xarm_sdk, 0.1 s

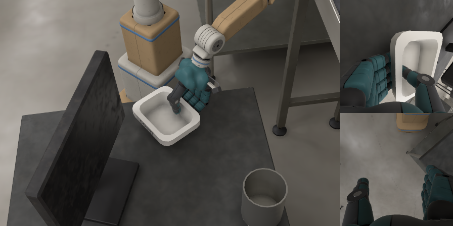R 662 -242 276, 0 0 -100, 0 100 0, 156, tips 0 -96 181, 43 93 184, 14 93 184, -14 93 184, -43 93 184. L 298 411 59, 48 -12 -87, 85 -17 49, 2, tips 0 16 179, 43 -12 182, 14 -12 182, -14 -12 182, -43 -12 182. Camera 995 1087 1286, -42 -44 -79, -64 76 -9
right.set_servo_cartesian([661.6, -241.7, 275.7, -179.8, -0.2, -180.0])
right.set_gripper_position(850)
right.move_thumb(0.0, -95.8, 180.6)
right.move_index(42.7, 92.9, 183.7)
right.move_middle(14.2, 92.9, 183.7)
right.move_ring(-14.2, 92.9, 183.7)
right.move_little(-42.7, 92.9, 183.7)
left.set_servo_cartesian([298.2, 411.1, 59.2, 150.6, 1.2, 78.0])
left.set_gripper_position(8)
left.move_thumb(0.0, 15.8, 178.7)
left.move_index(42.7, -11.6, 182.0)
left.move_middle(14.2, -11.6, 182.0)
left.move_ring(-14.2, -11.6, 182.0)
left.move_little(-42.7, -11.6, 182.0)

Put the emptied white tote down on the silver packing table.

right.set_servo_cartesian([661.5, -241.6, 275.9, -179.8, -0.2, -180.0])
left.set_servo_cartesian([295.1, 402.9, 45.6, 150.6, -0.5, 77.1])
left.set_gripper_position(0)
left.move_thumb(0.0, 1.6, 173.1)
left.move_index(42.7, -5.4, 179.8)
left.move_middle(14.2, -5.5, 179.8)
left.move_ring(-14.2, -5.4, 179.8)
left.move_little(-42.7, -5.4, 179.8)
